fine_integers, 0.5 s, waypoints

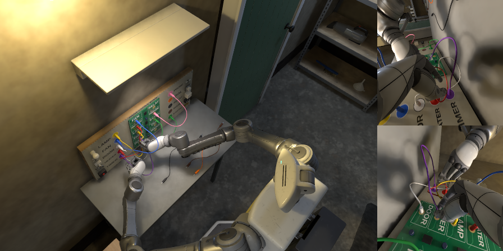R 780 74 123, 88 1 -47, -1 100 0, 0, tips 17 41 135, 18 58 136, 7 47 78, -11 43 69. L 750 198 90, 88 1 -47, 0 100 0, 9, tips 16 -32 134, 16 -68 135, 7 -47 80, -11 -43 71. Base. Camera 113 529 1492, 35 -43 -83, -72 -69 6
78027,7437,12291,-64,20550,104,0,1688,4069,13460,1775,5781,13605,675,4666,7756,-1072,4316,6935,75023,19849,9049,-24,20634,64,930,1557,-3238,13414,1639,-6843,13510,704,-4734,8026,-1074,-4313,7143,0,0,0

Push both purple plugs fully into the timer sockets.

79326,7210,12361,-109,20559,43,33,1871,5585,12988,2045,4386,13024,675,4669,7256,-1070,4420,6365,74999,19843,9071,-24,20633,66,1004,1565,-3247,13436,1645,-6915,13533,698,-4725,8026,-1076,-4327,7113,-7,-2,-2
